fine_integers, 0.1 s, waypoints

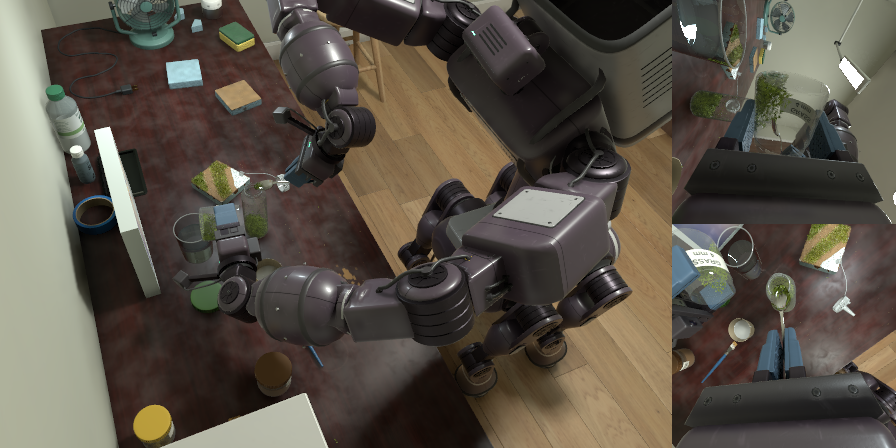R 661 -66 194, 48 -30 -82, -52 -85 0, 7. L 811 -33 150, -12 -99 0, 3 -1 100, 63. Camera 927 663 1015, -28 -56 -78, -92 39 5
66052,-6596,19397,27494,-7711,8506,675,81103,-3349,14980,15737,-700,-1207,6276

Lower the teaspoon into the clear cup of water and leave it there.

66082,-6648,19452,27439,-7679,8642,0,81068,-3286,15043,15801,-676,-1237,5668
